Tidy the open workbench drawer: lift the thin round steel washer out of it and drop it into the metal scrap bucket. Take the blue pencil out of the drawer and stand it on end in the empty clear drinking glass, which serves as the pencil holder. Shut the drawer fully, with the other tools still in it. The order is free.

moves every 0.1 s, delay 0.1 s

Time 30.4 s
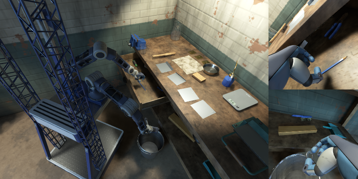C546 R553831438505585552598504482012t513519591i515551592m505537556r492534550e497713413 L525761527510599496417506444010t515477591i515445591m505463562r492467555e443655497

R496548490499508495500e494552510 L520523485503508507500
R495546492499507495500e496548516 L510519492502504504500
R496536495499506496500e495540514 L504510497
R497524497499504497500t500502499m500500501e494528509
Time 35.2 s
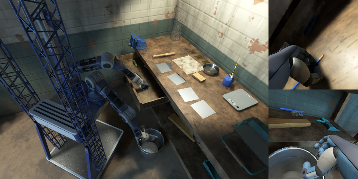C546 R551856434520585549595495469029t513510591i513568592m505536562r492534555e493742419 L532783522500600500411500454009t515476590i515446591m505463562r492467555e454677496

Lt500498500i501505500
hold
Lt500504500i501504501
Li500504501
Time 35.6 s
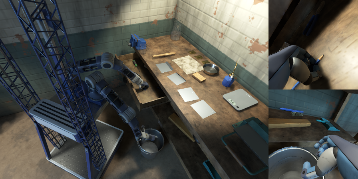C546 R551856434520585549595495469029t513510591i513568592m505536562r492534555e493742419 L532783521500600500411500454001t515471590i516452591m505463562r492467555e454677496

Li500504500
Lt499500500i499500500
Lt500496499i500502499m500500498r500499499
Lt500495499m500500497r500500497
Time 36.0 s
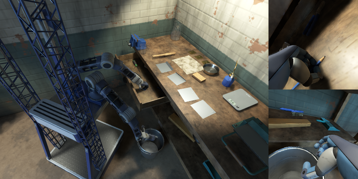C546 R551856434520585549595495469029t513510591i513568592m505536562r492534555e493742419 L532783521500600500411500454003t515475590i516456591m505463562r492467555e454677496

hold
L499497500t500497499i500503499m500500497r500500498
L499494500r500500498
L499491500500501499500t501497499m500500497r500500498
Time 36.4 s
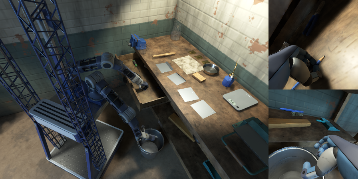C546 R551856434520585549595495469029t513510591i513568592m505536562r492534555e493742419 L532783521500600500411500454000t514472590i516456591m505463559r492466552e454677496

L499489500499501498500t501496499i501503498r500500498
L499485500498502497500m500500498r500499498
L499481500498503495500i501504498
L498475500497505494500t500497499r500499499e493488482
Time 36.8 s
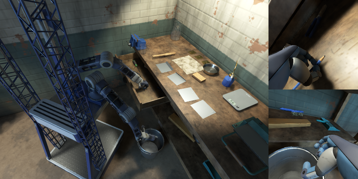C546 R551856434520585549595495469029t513510591i513568592m505536562r492534555e493742419 L532778521502600498411501455000t515471590i516457591m505463556r492466550e453674495

L498469499496506493500e492485485
L498468501495505493500e491482492
L498469500495505493500e492483496
L498475501496504495500
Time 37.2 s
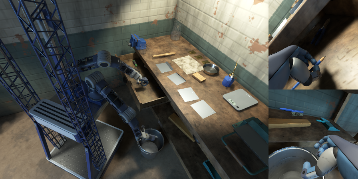C546 R551856434520585549595495469029t513510591i513568592m505536562r492534555e493742419 L532767521512599492408508462000t515471590i516457591m505463556r492465549e449668489

L499481500498503496500
L499489500499502498500
L499495499
hold
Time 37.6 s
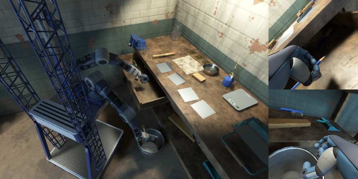C546 R551856434520585549595495469029t513510591i513568592m505536562r492534555e493742419 L532759521517598488407512466000t515471590i516457591m505463556r492465549e447663489

hold
R493489502499499496500t501507500i501492500 L498493507498498497500
R484477505497498492500t501513500i501488500e506479494 L497487514496496494500
R475466506495497488500i501488500e506472491 L496482521494495492500
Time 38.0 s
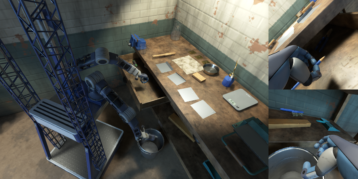C546 R550855435522585548595493470027t513512591i513566592m505536562r492534555e493741418 L532758522519597487407513465000t515471590i516457591m505463556r492465549e447662490

R469459508493496485500i501495500e505471491 L496479525493493490500
R464456508493496483500t501504499i501495500e502475491 L496476528493492489500
R463455508494496483500t501503499e499479490 L496476529494491489500
R462455507494496483500t499497499i500498499e501483495 L496476529495490489500
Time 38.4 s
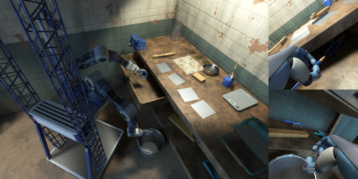C546 R540841437534584543593474475010t514523591i514556592m505536562r492534555e495729415 L531751531531593481412520456000t515471590i516457591m505463556r492465549e446659493

R462455507494495483500t500499499i501495498m500500498r500500498e500487496 L497475528496489489500
R463455508494495483500t500502500i500499500m500500501r499500500 L497475528496488489500
R465455509494495483500m500500501r500500501 L496476528496488489500
R466454512493495483500t500499500i500500501 L496475529496488490500e498497501
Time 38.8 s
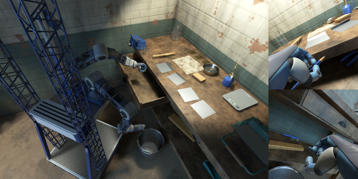C546 R523820440554576537584448485007t514524590i515551591m505536561r492534554e495722412 L530739545551584481426531440000t515471590i516457591m505463556r492465549e444657495

R468453514492495482500t500501499i500497499m500500499r500500499e489492487 L497475528497487491500e498497500
R471453517492494482500t500501500i500499500m500501500r500499500e490492489 L498475527497487491500e498497501
R475453520492494483500t500503500i500498499m500500499r500500499e489491489 L497474528496487491500e498496502
R479452524492494483500t500501501i500502501m500500501r500500501e487489487 L497474528496487491500
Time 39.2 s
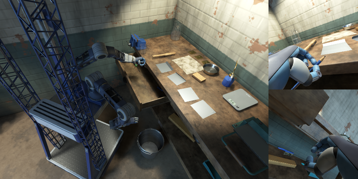C546 R510800446569565533569428498005t515526590i515550591m505536562r492534555e491717407 L530729557565575488443537426000t515471590i516457591m505463556r492465549e443655496

R484453526492495483500e483489484 L497473527496487491500
R495458528492495485500e492488492 L498473528496487491500
R507466528494496487500e506489503 L498472528496486492500
R521480523497497492500 L498472528496486492500
